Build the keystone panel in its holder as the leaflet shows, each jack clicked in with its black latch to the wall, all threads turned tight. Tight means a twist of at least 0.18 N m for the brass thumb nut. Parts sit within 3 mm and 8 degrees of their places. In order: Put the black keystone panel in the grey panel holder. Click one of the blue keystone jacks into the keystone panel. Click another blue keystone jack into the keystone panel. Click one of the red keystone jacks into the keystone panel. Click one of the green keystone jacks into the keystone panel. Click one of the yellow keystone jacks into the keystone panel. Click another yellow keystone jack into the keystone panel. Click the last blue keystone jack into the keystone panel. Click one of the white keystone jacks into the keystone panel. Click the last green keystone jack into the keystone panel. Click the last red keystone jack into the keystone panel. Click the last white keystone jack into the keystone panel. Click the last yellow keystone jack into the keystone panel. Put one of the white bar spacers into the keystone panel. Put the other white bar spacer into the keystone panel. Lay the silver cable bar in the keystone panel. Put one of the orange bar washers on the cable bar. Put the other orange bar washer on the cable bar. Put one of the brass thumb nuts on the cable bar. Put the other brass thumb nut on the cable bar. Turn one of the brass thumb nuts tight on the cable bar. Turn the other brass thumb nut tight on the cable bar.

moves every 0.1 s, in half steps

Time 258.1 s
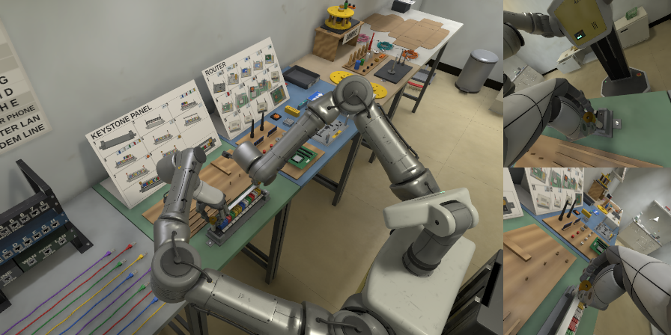C545 R518729460500600500561500579017t516533634i526565635m506567634r489546560e580633453 L480729414501600501402501518017t516465634i525432635m506433635r488453560e471671335

R501498499500550500500t498516495i498495498 L503498497497552503500t497483495e521502554
R501498499500524500500t498515495 L503498497497524503500t497483495
Rt498512496i498495499m500496498 Lt497483494
Rt497510497i499496499 Lt497482494
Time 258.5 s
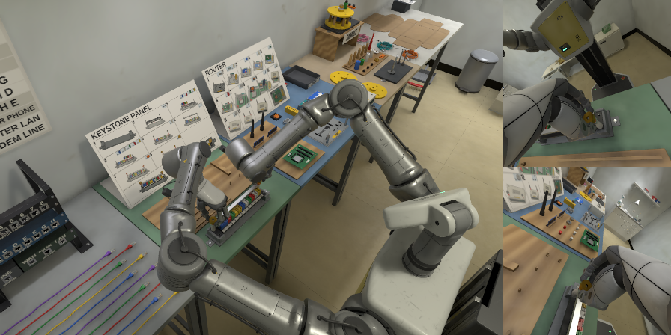C545 R518729460500600500573500568017t516534633i526566635m506568634r489546560e576635451 L481729414501600500406500534017t516466634i525432635m506434635r488453560e473670342

Rt497509497m500496498 Lt496482494
Rt497509497 Lt496483494
Rt497509497 Lt496483494
R503496500t497510498 Lt496483494
Rt497510498i499496499 Lt496482494
Rt497510497 Lt496483494
R503498500t497510497 Lt496483494
Rt497510497 Lt496483494
Rt497508498i499497499m500497499 Lt496487496i499505499m500506498
R503496500500498500500t499503500i500499500m500499500 Lt499495499i500502499m500502499
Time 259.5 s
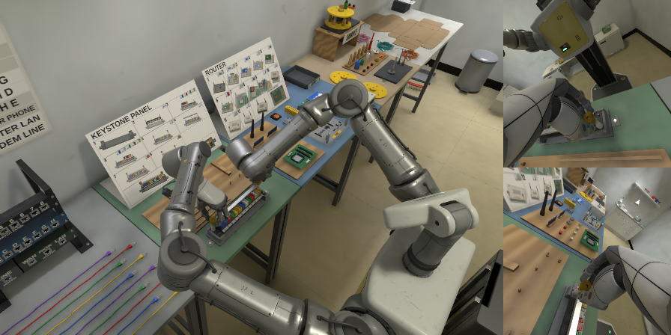C545 R518729460500600500573500569018t516533634i525565635m506568634r489546560e576634451 L481729414500600500406500534017t516466634i525432635m506434635r488453560e473670342

Rt500499500i500501500m500501500 L500498497500496503500t500501500i500499500m500499500
R503498500500496500500 L500498497500494503500
R501498499500492500500i500501500m500501500 L500498497501490501500i500499500m500499500
R503498497500480500500t500500499i500502500m500502500 L501498499500480500500t500500499i500499500m500499500
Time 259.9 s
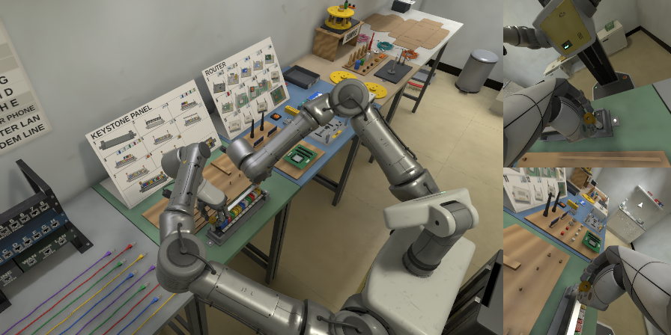C545 R518729460500600500569500572021t515531634i526567635m506569634r489546560e577634451 L480729414500600500404500529021t515468634i526431635m506432635r488453560e473670341

R503498497500464500500t500498500i500503500m500503500 L501498499500462500500t500502500i500497500m500497500e493494477
R503498500500436500500 L503498497500434500500t500503500i500497500m500497500
R503498500500410500500m500501500e548484530 L503498497501408501500e482480420
R504498499501398501500i500502500r500499501 L503498497501396501500m500498500r500502504
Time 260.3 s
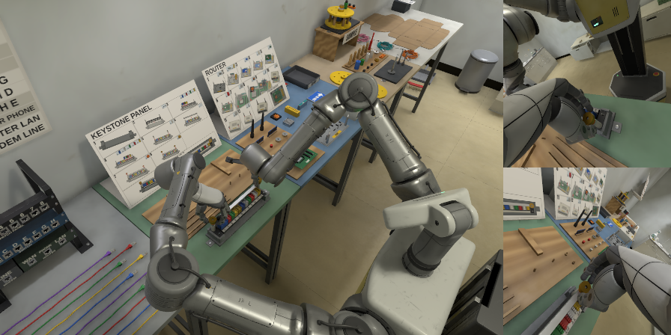C545 R518729460501600500525500597026t515529634i526569635m506572634r489546560e583631455 L481729413499600499402499478026t515471634i526428635m506429635r488453560e470667330

R503498497500396503500 L501496499503392500500t500501500r500501505e494458409
R504498499499396501500i500503500r500498505 L503498500503392500500m501498500r501501506
R503498500499398501500m500501501r500498506e584516562 L501498501503394500500i500499500r501501506e516432430
R503500500499406501500r500498507 L503498500503402500500r500501505
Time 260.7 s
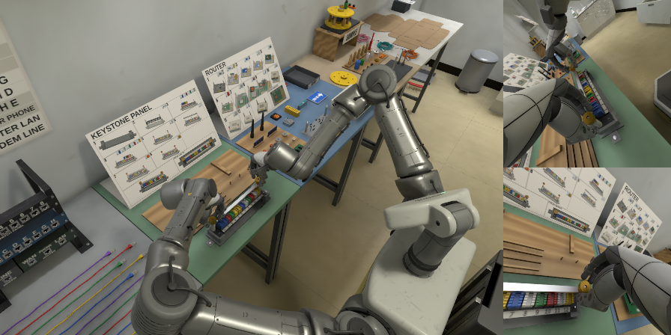C545 R518728460501600500454500589028t515529634i526573635m506572635r489544566e600632466 L480729414499600499445498417028t515471634i526427635m507427635r489455568e471656313

R504500499499414501500r500499506 L503496500503412500500r500502504e545400484
R504500502500426503500r500500504 L503496500503426500500
R504498502500444503500e548520527 L503496500504444502500
R503498500499460501500 L501496499504458502500e561414542
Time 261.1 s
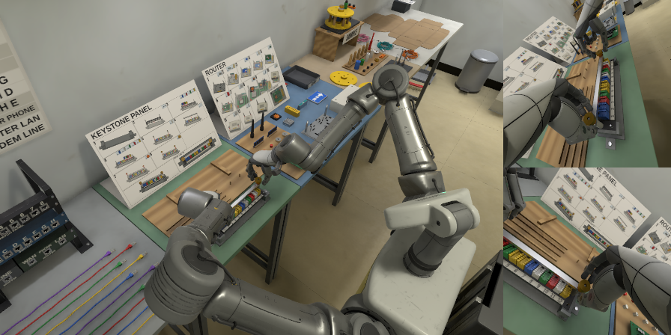C545 R519729460500600501418500557028t515529634i526573635m506573635r489543571e613636474 L480729414500600500490500401029t515471634i526427635m507427635r489457571e481635313

R500498500499466501500r500500501 L502496496501464501500e537452526
R500498500499466501500 L506500495500466500500
R501500499499466501500 L504502496501466499500
R500498497500456500500e520516514 L500500497501454499500
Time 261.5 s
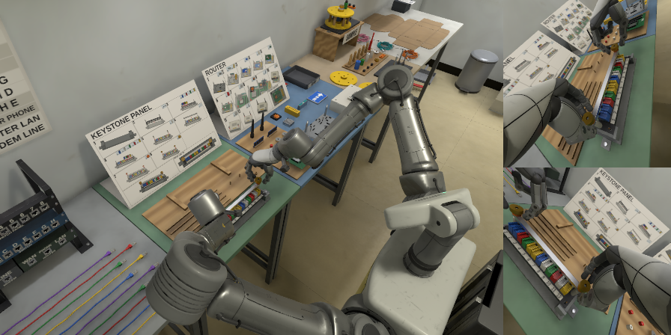C545 R519729460500600500406500534028t515529634i526573635m506573635r489543571e618638476 L481729413500600500515500401029t515471634i526427635m507427635r489457571e483633312

R501500499499436499500 L499496499501432501500
R506500500499422499500 L501496501501422501500
R503496500499430501500e485464474 L503496500503436500500
R499494501500444503500e485490489 L503498500501458501500
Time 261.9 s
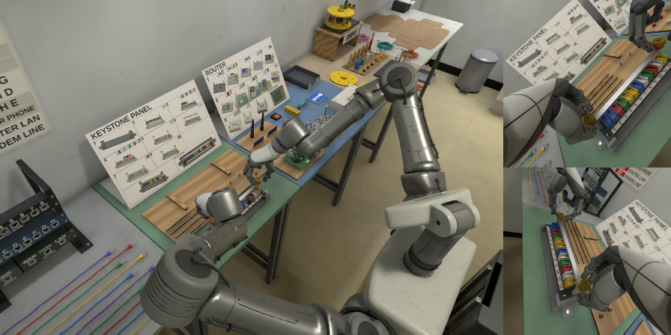C545 R519729460500600500401500485028t515529634i526573635m506573635r489543571e620634474 L481729414500600500559501419029t515471634i526427635m507427635r489457571e479638313

R497498500501452501500e500538524 L501500499500468500500
R502500496501450499500 L503500500500472500500
R504500499501438499500 L503498500500480500500
R504498499500424500500
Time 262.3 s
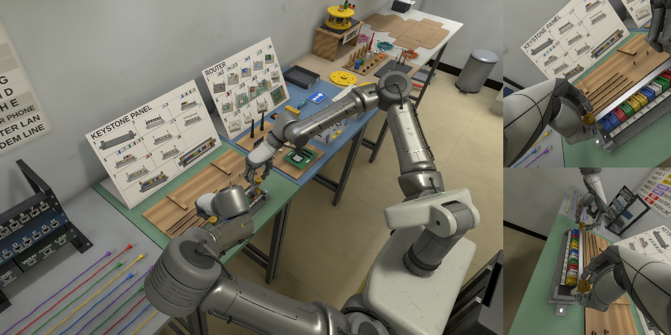C545 R518729460500600501415500447028t515529634i526573635m506573635r489543571e621646481 L481729414500600501572501431029t515471634i526427635m507427635r489457571e480638317

R503498497499412499500
R502498496499402499500e435580517
R502500496499398499500
R502500496500396497500e404552488
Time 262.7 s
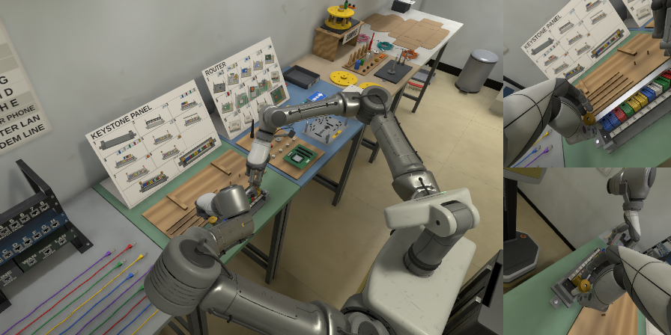C545 R519728460499600500469500405028t515529634i526573635m506573635r489543571e611662486 L481729414500600500572501431029t515471634i526427635m507427635r489457571e480638317

R503500497501402499500
R501498499501418499500
R501500499500442497500e438520478
R501500499502472496500
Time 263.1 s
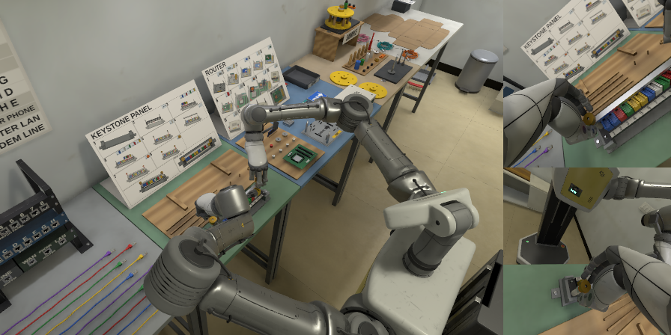C545 R519728460499600499520499402028t515529634i526573635m506573635r489543571e597669483 L481729414500600500572501430029t515471634i526427635m507427635r489457571e480637317

R501500499503492497500
L501498499
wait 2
R501498499
L503498500
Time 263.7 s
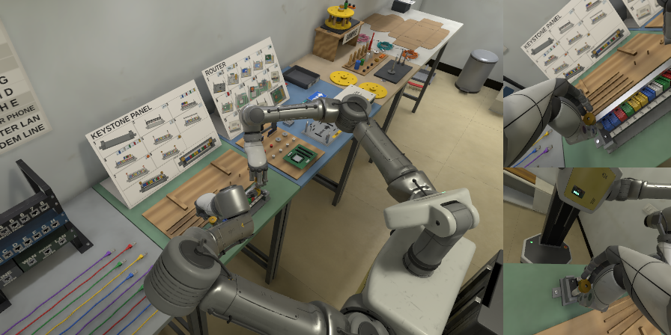C545 R518729460500600500521500402028t515529634i526573635m506573635r489543571e595669482 L481729414500600500572501430029t515471634i526427635m507427635r489457571e480638317

L504498499
hold
hold
hold
R503498497t500503500i500498500m501497500 L501498499500502500500t500498500i500502500m500503500
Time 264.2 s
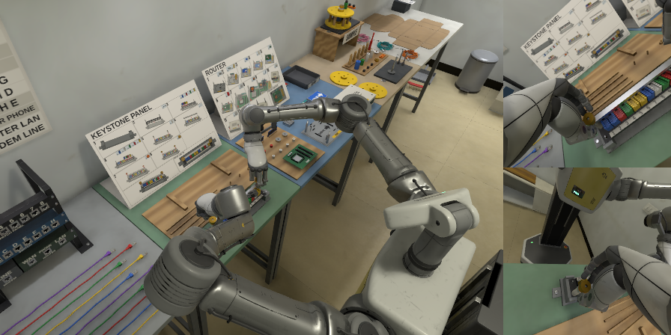C545 R519729460500600500521500402028t515529634i526573635m506573635r489543571e595669482 L481729414500600500572501430029t515471634i526427635m507427635r489457571e480638317

R503498497500502500500t501505500i500496500m501495500 L500498497t501496500i500504500m500505500
R503498497500504500500i500496500m500495500 L500498497500504500500
R503498497500508500500t500501500i500496500m500496500 L501500499500508500500t501497500i500504500m500505500
R503498497500520500500t500503499i500499500m500498499 L501500499500520500500t500502500i500504500
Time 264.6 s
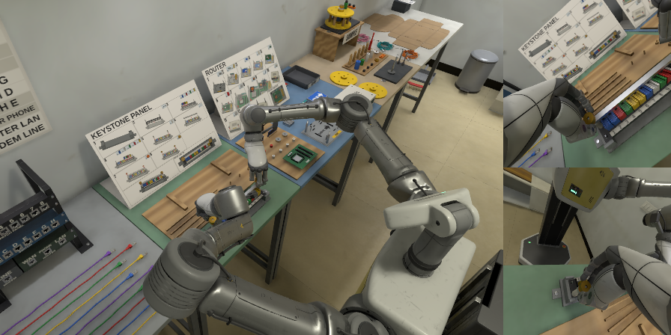C545 R519728460500600500516500401021t515531634i526568635m507568636r489543571e596668482 L481729414500600500568500427021t515469634i526432635m507432635r489457571e480638316

R501498499500538500500t501511497i499497499m500496498r500500497 L501498499500538500500t499500500i500499500m499500500
R501498499500568500500t502518495i499494498m499493497e557480516 L501498499500568500500t500493499i500501500m500502499r500500499e495506467
R503498497501590501500t501518495i499494498m499491497r500500497 L503500497499588499500t501487497i499504499m500505498r500500497
R504496496500576503500t501517495i499494498m499490496r500500497 L503496497500576500500t502482495i499507498m500508497
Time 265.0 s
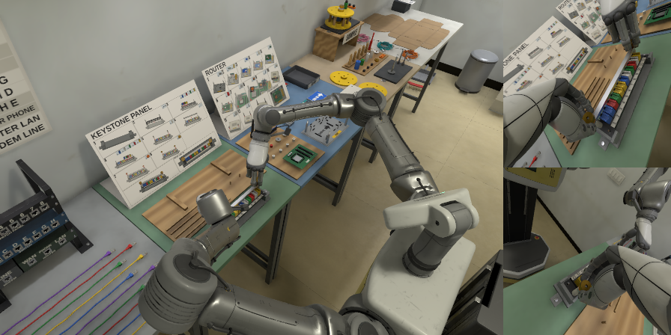C545 R519729460501600501467501406017t516534634i525566635m507568635r489543568e607664485 L481729413500600499525499403018t516466634i526432635m507433635r489457569e479638310

R503496497499550501500t501517495i499494498r500500497e539480505 L501496499503550500500t501484495r500500497
R500498500499536501500t501517495r500500497 L500498500501536499500t501483495i499508497m500510496r500500497e533454535
R499498499499534501500t501517495r500501497 L500498500500534500500t501484495r500500497e546442552
R503496497500532503500t501517494r500501497 L500496500500532503500t501485496m500509497r500500497e521476532
